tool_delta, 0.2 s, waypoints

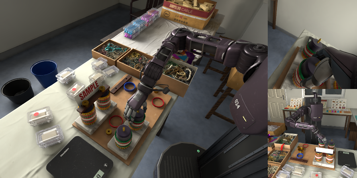R 61 569 369, 8 99 -11, -72 -2 -70, 67, tips 14 -1 104, 18 83 106, 4 75 105, -11 85 102, -23 83 88. Base. Camera 693, 6 73 68, 100 -8 0

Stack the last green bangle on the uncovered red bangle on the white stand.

R499500501500500500498t500501500i500501499r500500500l500501500 B500500500
